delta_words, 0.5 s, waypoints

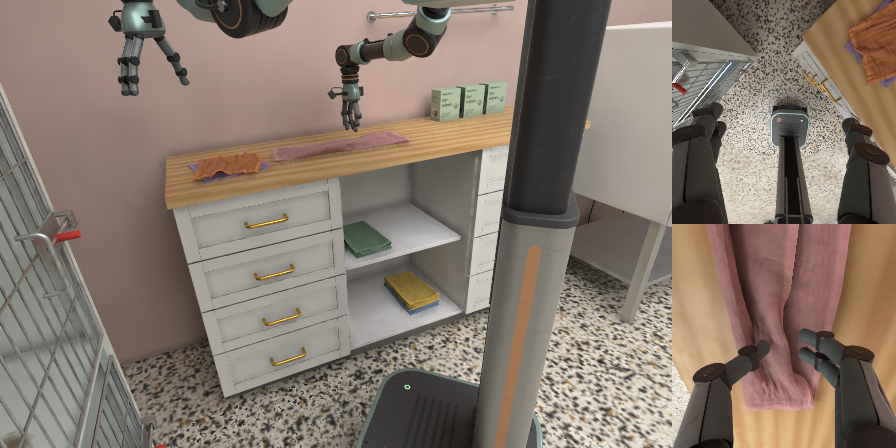R 41 302 1409, 1 100 -3, -37 3 93, 30, tips 0 -24 145, 12 24 146, -12 24 147. L -379 67 863, 0 100 0, 40 0 92, 126, tips 0 75 145, 12 -74 147, -12 -74 147. Camera 1249, -3 44 90, 100 7 0

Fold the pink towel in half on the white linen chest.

R right 24 down 41 away 5 tipaway 2 close 1t500500500i500500500m500500500 L right 0 tipaway 0
